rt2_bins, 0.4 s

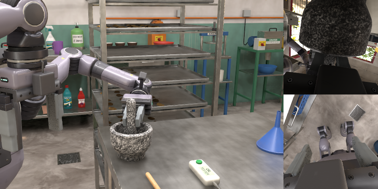R 340 25 221, 0 0 -100, 0 -100 0, 94. L 304 420 113, 33 -91 -26, 94 34 0, 28. Camera 765 -331 436, -48 84 -26, 87 49 0

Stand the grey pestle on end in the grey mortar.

0 128 128 128 128 128 128 0 128 128 120 128 128 128 251
